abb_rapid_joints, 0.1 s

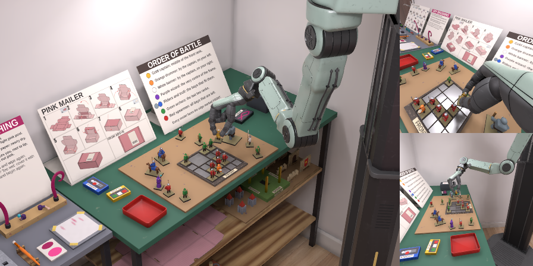R joints 69 12 88 43 -89 -41, 400 -371 126, 15 37 -92, 95 -30 3, 0, tips 19 43 148, 22 70 150, 8 54 76, -13 52 68. Torso joints 779. Base. Camera 287 1518 1370, 8 -83 -55, -100 -9 -1
MoveAbsJ [69.3,12.2,87.6,43.4,-89.3,-40.8], vmax, fine, tool0;
g_MoveTo 0.0;
Set_thumb [19.4,42.9,148.2];
Set_index [22.0,70.4,149.7];
Set_middle [8.4,53.7,75.9];
Set_ring [-13.3,52.1,67.8];
Set_torso [779.4];
Set_base [0.0,0.0,0.0];

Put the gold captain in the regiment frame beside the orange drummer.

MoveAbsJ [67.7,16.3,81.8,44.7,-99.9,-53.3], vmax, fine, tool0;
Set_thumb [20.5,52.8,145.2];
Set_index [23.3,61.4,146.8];
Set_middle [8.3,53.8,76.0];
Set_ring [-13.3,52.2,67.8];
Set_base [-0.1,0.0,0.0];
